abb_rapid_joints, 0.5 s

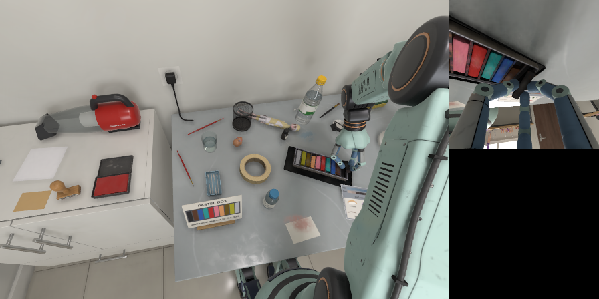R joints 30 31 99 -17 61 96, 306 -295 40, -45 -13 -88, -36 -88 32, 14, tips 0 -18 146, 11 8 144, -11 8 144. Torso joints 147. Base. Head -10 56. Camera 53 197 635, 55 -10 -83, -17 -98 0
MoveAbsJ [30.5,31.1,98.7,-16.7,61.1,95.7], vmax, fine, tool0;
g_MoveTo 14.3;
Set_thumb [0.0,-17.8,145.8];
Set_index [10.7,8.3,144.4];
Set_middle [-11.4,8.3,144.4];
Set_torso [147.1];
Set_base [0.0,0.0,0.0];
Set_head [-10.1,55.9];

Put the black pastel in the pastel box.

MoveAbsJ [33.5,30.9,98.3,-8.8,60.3,88.7], vmax, fine, tool0;
g_MoveTo 0.0;
Set_thumb [0.0,-12.6,143.6];
Set_index [7.7,4.4,142.4];
Set_middle [-9.3,5.2,143.2];
